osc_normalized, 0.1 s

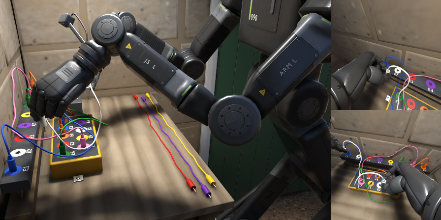R 533 -98 176, 2 50 -87, 100 -3 1, 2, tips 15 35 125, 16 59 126, 7 45 64, -10 42 57, -21 41 52. L 613 123 194, 42 -25 -87, -59 -80 -5, 1, tips 15 -36 124, 16 -59 125, 7 -45 63, -10 -43 56, -22 -41 51. Base. Camera 465 724 460, -18 -90 -41, -98 19 2

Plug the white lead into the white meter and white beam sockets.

[0.036, 0.025, -0.096, 0.039, 0.005, 0.000, 1.00, 0.000, 0.012, 0.000, 0.000, -0.008, -0.001, 0.000, 0.000, 0.000, 0.000, 0.000, 0.000, 0.000, 0.000, 0.000, 0.087, 0.000, -0.061, -0.037, -0.032, 0.023, 1.00, 0.000, 0.000, 0.000, 0.000, 0.000, 0.000, 0.000, 0.000, 0.000, 0.000, 0.000, 0.000, 0.000, 0.000, 0.000, 0.000, 0.000, 0.000]
